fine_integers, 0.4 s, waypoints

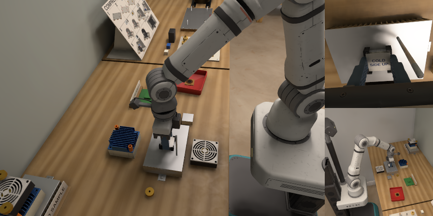R 457 222 58, -4 2 -100, 5 -100 -2, 39. Camera 324 642 650, 22 -67 -71, -96 -26 -6
45696,22203,5774,-31184,-845,558,3881

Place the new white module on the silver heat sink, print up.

45700,22209,5550,-31190,-846,549,3781
